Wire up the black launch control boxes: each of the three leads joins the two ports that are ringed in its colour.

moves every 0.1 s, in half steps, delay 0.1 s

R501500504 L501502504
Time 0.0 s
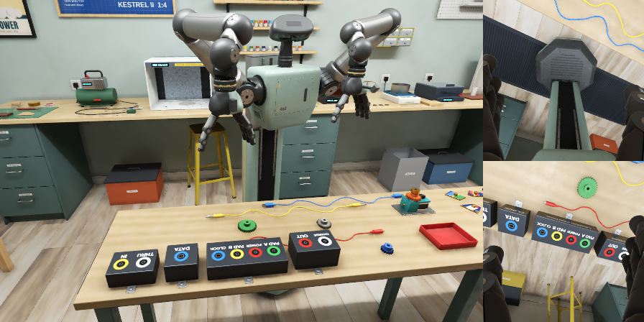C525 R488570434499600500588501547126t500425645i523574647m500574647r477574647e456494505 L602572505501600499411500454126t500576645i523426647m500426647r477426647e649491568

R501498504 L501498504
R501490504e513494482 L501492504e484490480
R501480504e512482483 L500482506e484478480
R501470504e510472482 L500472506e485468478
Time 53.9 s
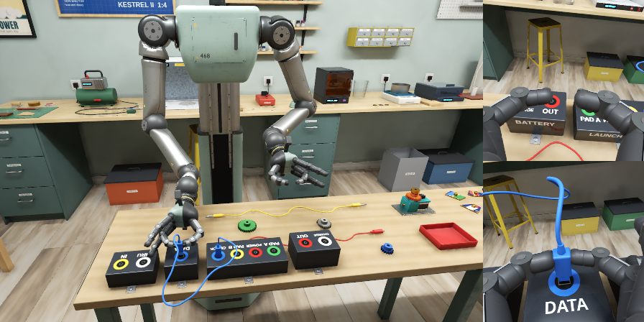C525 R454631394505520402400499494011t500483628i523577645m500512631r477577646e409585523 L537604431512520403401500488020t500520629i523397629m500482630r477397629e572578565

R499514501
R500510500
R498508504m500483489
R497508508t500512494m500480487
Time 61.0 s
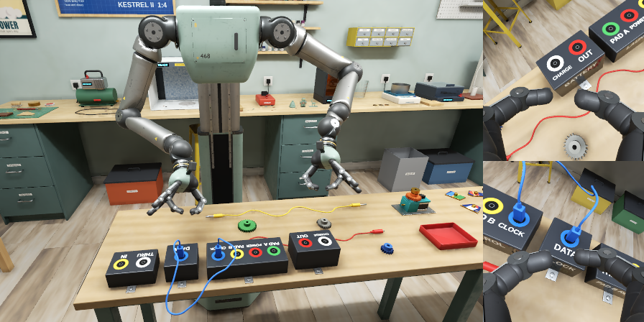C525 R458620417520552417419461456020t500480629i523602630m500518630r477601631e381579528 L563612435478565428419529551020t500520629i523397629m500482630r477397629e613538555

R522492553516480526500e501494469 L536512527519518482500
R524494552518480525500 L534512531519518482500
R527496552518480525500 L534512534520518481500
R527498552518480525500 L534512534519516479500
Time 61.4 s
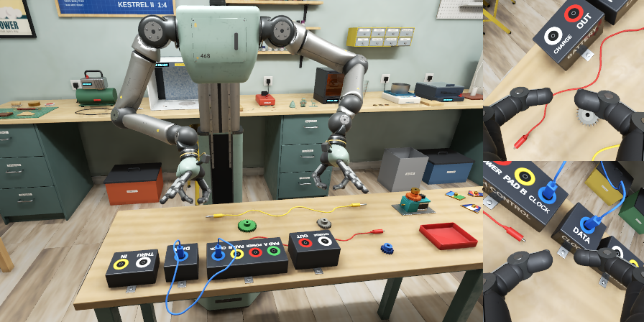C525 R463618428519567428436453439020t500480629i523602630m500518630r477601631e379577524 L571615440478578441431530565020t500520629i523397629m500482630r477397629e616532552

R527500552520480525500 L534512534519516479500
R527502549522480523500 L533514538519516479500
R525504548521480522500 L533514541519516479500
R524506546519482523500 L533516541519516479500
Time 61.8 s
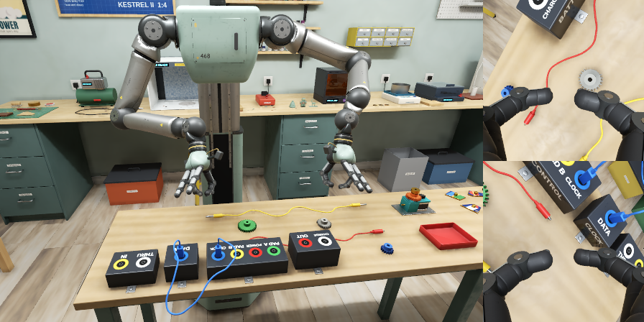C525 R468619438516580442455453424020t500480629i523602630m500518630r477601631e381577520 L578618448484588455444529578020t500520629i523397629m500482630r477397629e617529550

R525508545520482525500 L533516541519514479500
R526510542522480523500 L531518542519514479500
R523516542523480522500 L530520543519516479500
R521518540523480522500 L530522546519516479500
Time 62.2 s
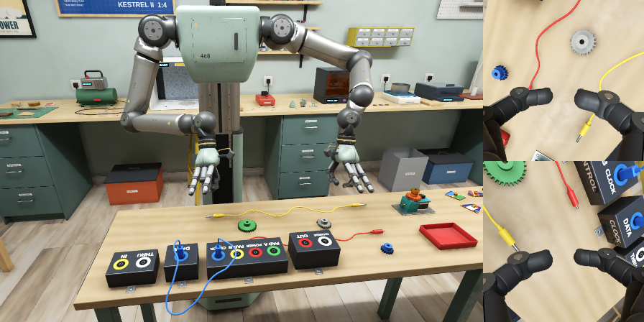C525 R473621447508590457475460412020t500480629i523602630m500518630r477601631e391581521 L586621456493595470458525587020t500520629i523397629m500482630r477397629e617528548

R520520536521482522500 L528526548518514478500
R519524535521482522500 L528530548518514478500
R516530532522480523500 L528534548518514478500
R515538530523480522500 L528542548519514479500
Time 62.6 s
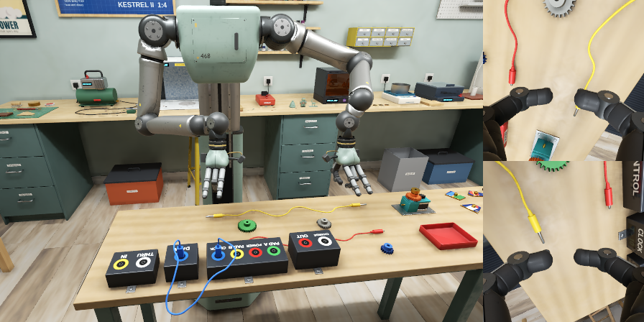C525 R477626456497596473493473404020t500480629i523602630m500518630r477601631e404585523 L593627466506598483472518594020t500520629i523397629m500482630r477397629e616530546

R513552529522482521500 L525556545518514481500
R512564527519484520500 L521564540513512482500
R508562517514488515500 L512556530510508488500
R503550509507492507500 L505540517504504493500
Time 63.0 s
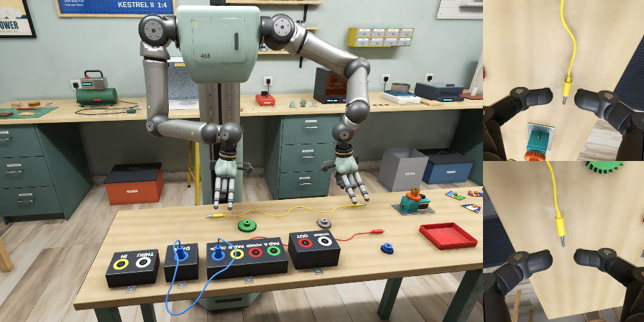C525 R480637462483598488510489401020t500480629i523602630m500518630r477601631e415586522 L599638475518598494484509598020t500520629i523397629m500482630r477397629e614535544

R497528503 L500520506
R496510501500500500500
L498500504
hold
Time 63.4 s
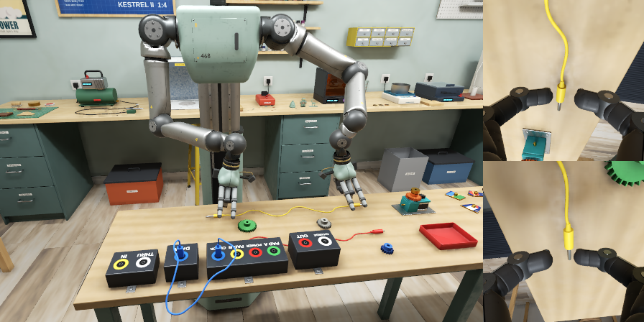C525 R481643463480598491514493401020t500480629i523602630m500518630r477601631e417586522 L600643477521598496486507599020t500520629i523397629m500482630r477397629e612538543

hold
hold
hold
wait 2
R496514496 L510510502
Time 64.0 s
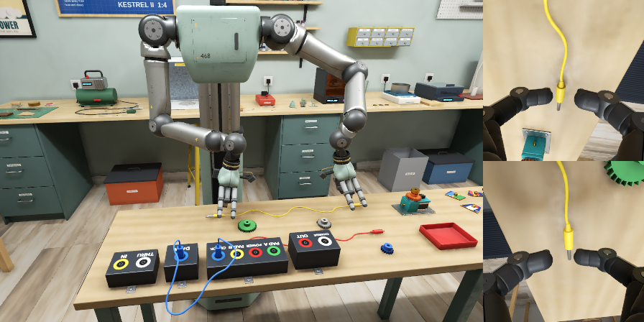C525 R481643463480598491514493401020t500480629i523602630m500518630r477601631e417586522 L599643477521598496486507599020t500520629i523397629m500482630r477397629e612538543

R496528493500502500500 L523522504500502500500
R496542490 L534538504
R496548490500502500500 L538546503499504499500
R496542493 L528542501e484524474
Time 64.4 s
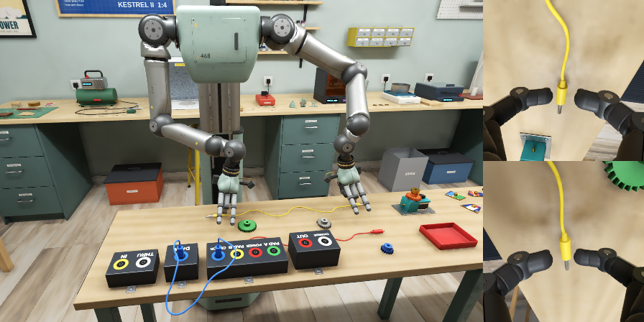C525 R480650461480598491513494401020t500480629i523602630m500518630r477601631e418585521 L605649477521598496487507599020t500520629i523397629m500482630r477397629e612538544

R497530497 L514532503
R496524498 L504524502
R496520501 L500520506500500500500
R497512503 L498512504
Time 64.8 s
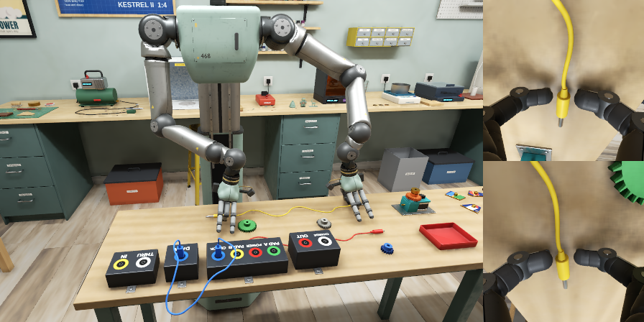C525 R480657460480598491512494401020t500480629i523602630m500518630r477601631e419585520 L608656477521598496488507599020t500520629i523397629m500482630r477397629e611541543

hold
R499506501t500500501 L499504501
Lt500500501
Rt500500501m500499500r500502498 Lt500499501m500501500
R497502500t500504501m500495500 L499502501t500495501m500505500
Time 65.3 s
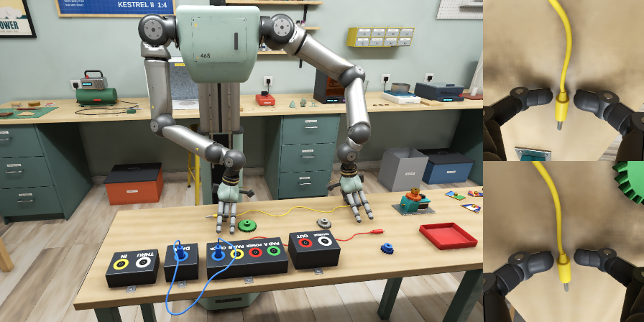C525 R480657460480598492512494401018t500481628i523602630m500518630r477601631e419585520 L608657477521598496488507599019t500519628i523397629m500482630r477397629e610541543

L499500501t500496501
Rm500495500 L499502501t500496501m500505500
R496504501t500503501m500495500 L497504503t500497500m500505500
Rt500503501m500495500 Lm500505500
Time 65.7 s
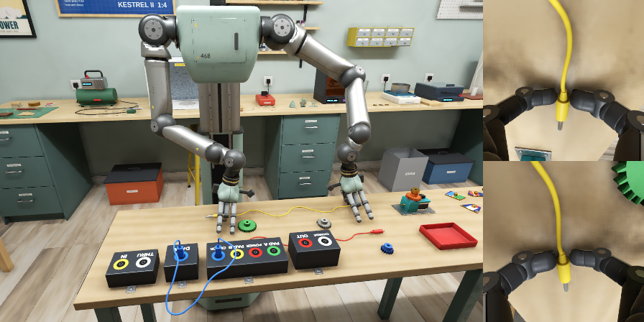C525 R480657460480598491512494401010t500485628i523602630m500513630r477600631e419585520 L608657477521598496488507599010t500515628i523397629m500487630r477397629e611541543

Rm500495500 Lt500497501m500499500
Rt500503501m500495500 Lt500501500m500503499
Rt500499500m500499499r500502498 Lt500498499i500503503m500506497r500503503
Rt500501499i500498502m500496497r500500499 Li500507506r500507506
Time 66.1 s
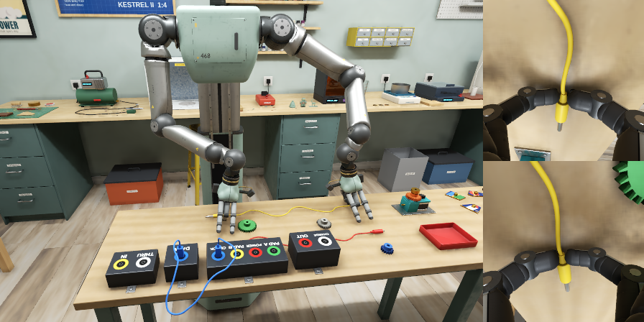C525 R480657460480598491512494401004t500487629i523602630m500508631r477600631e419585520 L608657477521598496488507599006t500513628i523397629m500489630r477397629e610541543

Rt500502498i500494505m500495496r500496503 Li500507506r500507506
Rr500494505 Lt500497500i500507505m500504498r500507506
Rt500503499i500494505m500495498r500495504 Li500507505m500504498r500507505
R496500501i500494505r500496503 L497496503r500506505
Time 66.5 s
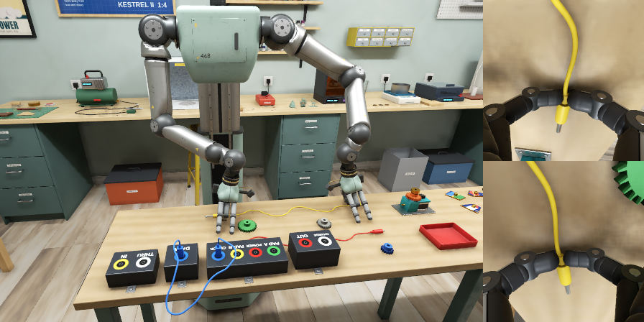C525 R480657460480598491512494401003t500487628i523599632m500507629r477593637e419585520 L608657477521598496488507599002t500513628i523403634m500492629r477405636e610541543

R496494501 L498492504i500507505m500505498r500505503
R497486503i500492506 L500486503t500497499i500507504r500504503
R497480503t500502500i500494504m500497499 L500480503t500498500i500507504m500503499r500501500
R497472500i500498501r500501499 L499472501i500505503r500496497
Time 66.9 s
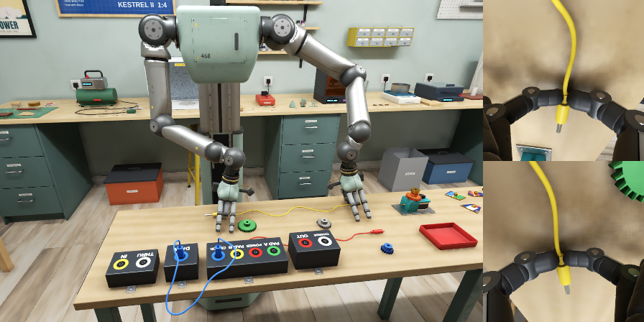C525 R480655460480598491512493401002t500487628i523593638m500507630r477591639e418585520 L608655477521598496488507599002t500512628i523411639m500492630r477413642e611540543

R497466500r500503498 L500466503r500493495
R499464501i500499500r500504497 L500462503i500499500m500503499
R499466501r500505496 L500464503i500497498r500492494
R499478501 L500476503
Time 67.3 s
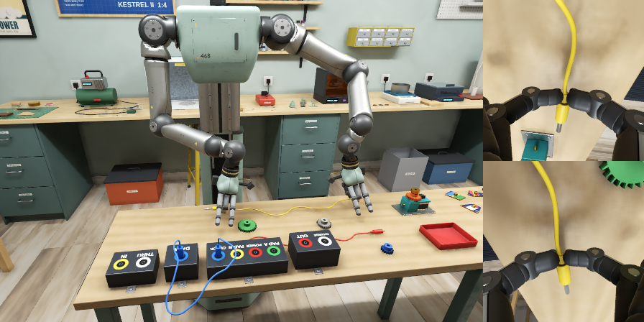C525 R480648460480598491512493401003t500487629i523590638m500507630r477592638e418585521 L608647477521598496488507599002t500512629i523413641m500492630r477410640e613537544

hold
hold
hold
R496484501493504496500t500503499m500495498 L496480501494498503500t500497498m500505497
R494462500489508491500t500504498i500497502m500495497r500503498 L494456500490496507500i500503502m500506497r500497498
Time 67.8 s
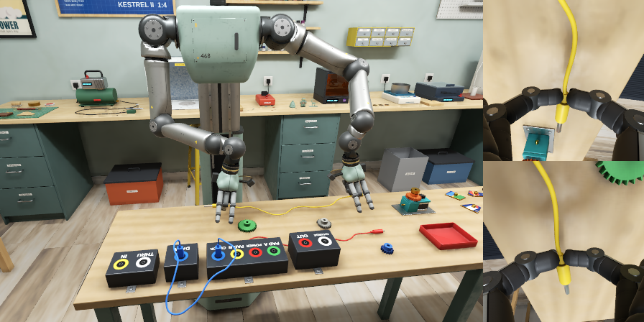C525 R480646460480598491512494401003t500487629i523589639m500507630r477591639e418585521 L608645477521598496488507599002t500512629i523411639m500492631r477410639e614535545

R492440497483514485500i500494503m500494497r500501499 L490428498481494512500t500496498i500505503r500498499
R489426494478518479500i500494504 L483408491474492516500i500507504r500499499
R486422488475520479500i500495503r500499500 L475404485473490518500i500506503m500506497r500501501
R484426482475520479500i500496502r500496502 L465410478472488520500t500495498i500505503m500507496r500502501
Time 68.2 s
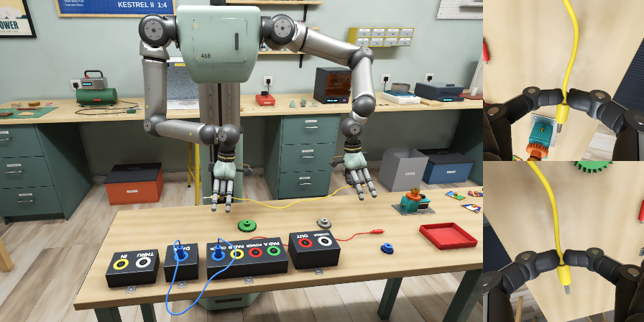C525 R479634459490598481502481402002t500487629i523585641m500507630r477591638e410585522 L606631475513598484483518597001t500512629i523415641m500493630r477408638e619522551

R482432478477520478500r500494504 L454420469474486522500t500494497i500504502m500509495r500504502
R481440474477520478500i500498501r500493504 L447432464474486522500i500503502m500510494
R478444471475520479500 L439438458475484523500i500503501m500509495r500505503
R476448468475518479500r500497501 L434446455477484522500m500510494r500506503
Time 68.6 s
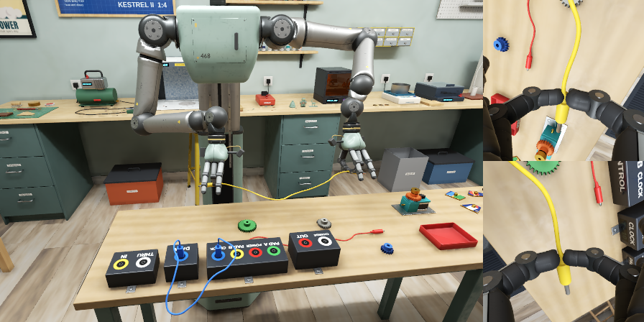C525 R476618454501593465483465408002t500487629i523581643m500507630r477586641e398583520 L596613468501594466469533589001t500511629i523420644m500493630r477412640e621506556

R473454465477518478500r500497501 L428454452478484523500t500496498m500506497r500506503
R471458464478520477500 L424462451478484523500
R470462462478520477500 L422468449479484525500i500499499r500503501
R470466459478518477500 L420474446479486525500i500498499
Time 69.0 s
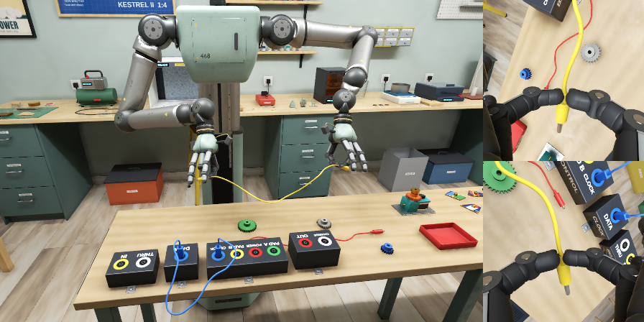C525 R471607446510585448463455419002t500487629i523581644m500507630r477581643e385577515 L580603457490586450452540578001t500511629i523422645m500493631r477418643e621507556

R469470458478518477500 L418478445479486525500
R467474457478518477500e473488503 L417484446479486525500e480594458
R462480454477518475500e478492512 L417488446482486525500
R459484453478518474500e488502525 L417492444482486525500
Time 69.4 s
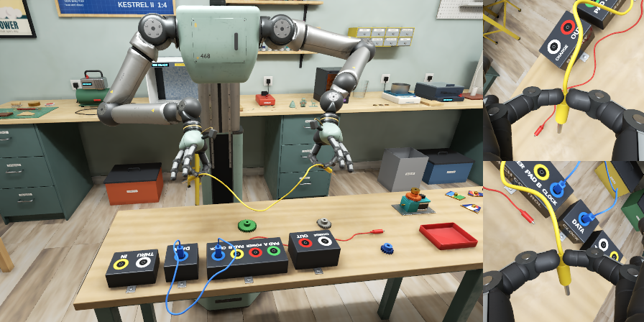C525 R463600435516574434445451432002t500487629i523581644m500507630r477581643e372569511 L562597444481575437437540566001t500511629i523421644m500493631r477420644e619519552

R456488453478520474500t500504498i500499500r500499501e493506531 L417496446482488525500
R451492450478520474500r500498501e496506528 L417498449482488525500
R447498446480520475500i500498501m500493496e495504521 L417500446482488525500t500495497i500501500m500508495
R444502443481518474500m500494497r500498501e494500511 L415506445482488525500t500494497i500501501m500509495r500501501
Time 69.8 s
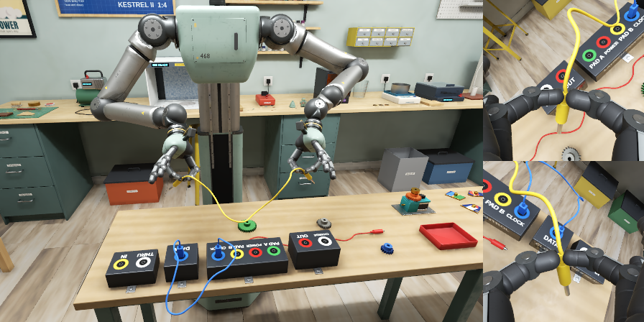C525 R453596422518559421427455449002t500487629i523580644m500507630r477580644e366566517 L544596431474562426424534555001t500511629i523420644m500493631r477420644e613537546

R442504442480518472500e496498504 L415510445482488525500t500494496m500510494
R441506443480516472500i500501500r500501500 L415512445484490526500t500493496i500501501m500511493
R437510444481516471500i500501500r500501500 L415514445484490526500t500492495m500512492r500501500
R435514443481516471500 L415518448482490525500r500501500
